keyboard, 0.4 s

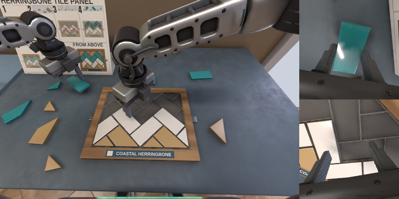R -41 345 236, 0 100 0, 64 0 77, 72. L -300 357 364, 0 100 1, 54 0 84, 47. Base. Head 0 53. Camera 405, 0 80 61, 100 0 0

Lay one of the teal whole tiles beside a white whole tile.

R> d89 f1 w72 q15 L> d86 r10 s33 e6 x10
